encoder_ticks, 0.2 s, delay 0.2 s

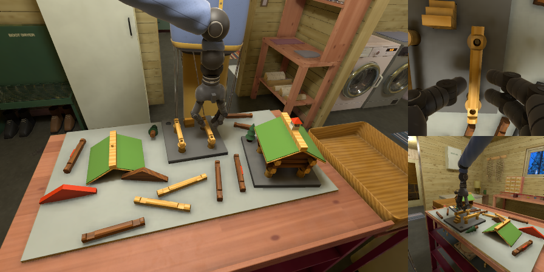R joints 97 19 -112 114 -69 -1 78, 618 21 109, -2 2 -100, -27 96 2, 26, tips 0 -25 177, 15 24 178, -15 24 178. Torso joints 816. Base. Camera 1296 -7 617, -76 1 -65, -2 100 5
3157,2263,779,3348,1265,2040,2937,26,0,-25,177,15,24,178,-15,24,178,816,0,0,2048

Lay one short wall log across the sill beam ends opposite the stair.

3178,2213,791,3351,1259,2064,2902,30,0,-27,177,15,26,178,-15,26,178,817,0,0,2048
